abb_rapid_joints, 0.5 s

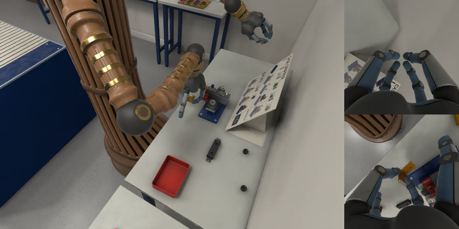R joints 39 59 -113 123 52 -90 92, 427 -30 78, 0 0 -100, 100 -1 0, 14, tips 0 -16 178, 123 0 174, 0 17 178, -120 0 175. L joints 84 75 -115 127 9 -67 -27, 674 459 239, 75 27 -60, -11 95 29, 19, tips 0 19 179, 20 0 179, 0 -19 179, -19 0 179. Torso joints 506. Base. Camera 654 -721 845, -27 57 -78, 90 43 0
T_ROB_R: MoveAbsJ [38.5,58.9,-113.2,122.9,51.6,-89.9,91.7], vmax, fine, tool0;
T_ROB_R: g_MoveTo 13.6;
T_ROB_R: Set_thumb [0.0,-16.3,178.1];
T_ROB_R: Set_index [122.6,0.1,174.3];
T_ROB_R: Set_middle [-0.1,16.9,178.2];
T_ROB_R: Set_ring [-119.6,-0.2,174.8];
T_ROB_L: MoveAbsJ [83.7,74.7,-114.7,126.8,8.9,-67.2,-26.9], vmax, fine, tool0;
T_ROB_L: g_MoveTo 19.3;
T_ROB_L: Set_thumb [0.0,19.5,179.0];
T_ROB_L: Set_index [20.1,-0.2,179.2];
T_ROB_L: Set_middle [0.0,-19.4,179.0];
T_ROB_L: Set_ring [-19.3,-0.2,179.3];
Set_torso [505.5];
Set_base [0.0,0.0,0.0];

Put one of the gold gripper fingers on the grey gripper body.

T_ROB_R: MoveAbsJ [33.6,66.8,-104.1,125.3,63.3,-92.1,74.0], vmax, fine, tool0;
T_ROB_R: g_MoveTo 0.0;
T_ROB_R: Set_thumb [0.0,2.6,166.8];
T_ROB_R: Set_index [116.4,0.1,176.2];
T_ROB_R: Set_middle [0.0,-11.2,160.6];
T_ROB_R: Set_ring [-115.6,-0.2,176.8];
T_ROB_L: MoveAbsJ [83.7,74.8,-114.6,126.8,9.0,-67.2,-27.0], vmax, fine, tool0;
T_ROB_L: Set_thumb [0.0,20.3,178.8];
T_ROB_L: Set_index [19.9,0.7,179.2];
T_ROB_L: Set_middle [0.1,-19.8,179.2];
T_ROB_L: Set_ring [-19.4,-0.2,179.2];
Set_torso [504.6];
Set_base [-0.1,0.0,0.0];
